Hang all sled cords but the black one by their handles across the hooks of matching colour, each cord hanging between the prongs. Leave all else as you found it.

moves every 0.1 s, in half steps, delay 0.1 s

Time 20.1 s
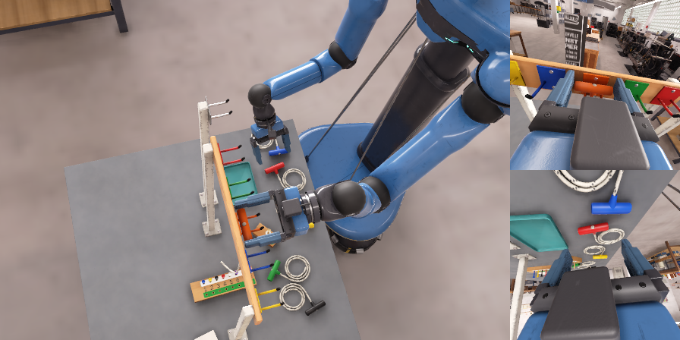C570 R545933420525582448590500543094e598890493 L512783322403504475475501597075e602850361

hold
R502510495
R505522488
R507536483499500503500
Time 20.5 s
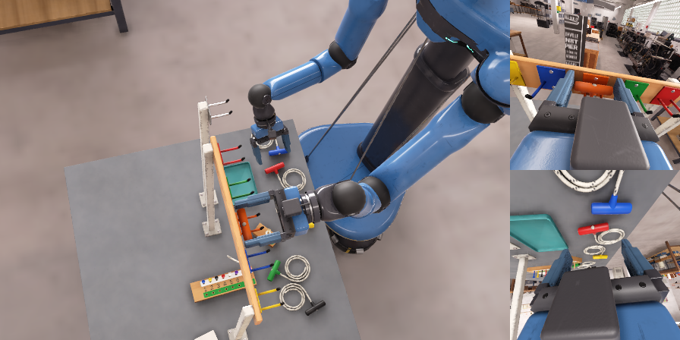C570 R545934420525582448590500543094e598890493 L512783322403504475475501597075e602850361

R508544480
R511544481
R509540482
R506530486500502500500
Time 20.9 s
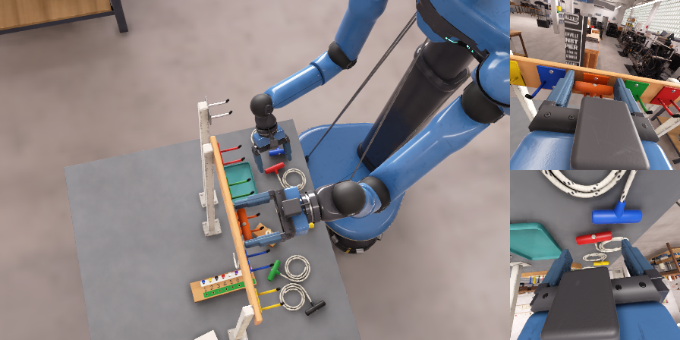C570 R547943416524582448590501543094e597890493 L512783322403504475475501597075e602850361

R505522491
R503512496
hold
R500498500
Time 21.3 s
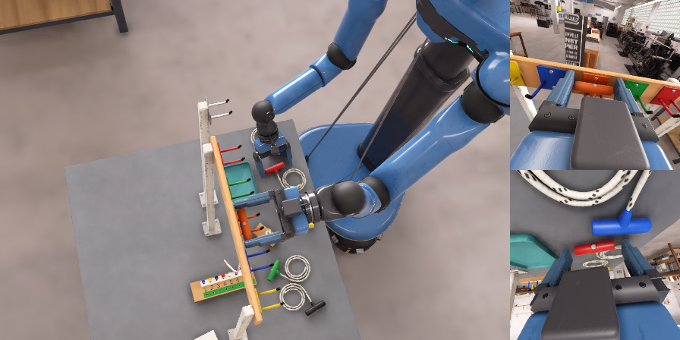C570 R548948414524582448591500543094e597890492 L512783322403504475475501597075e602850361

R500498500500500500464
hold
hold
hold
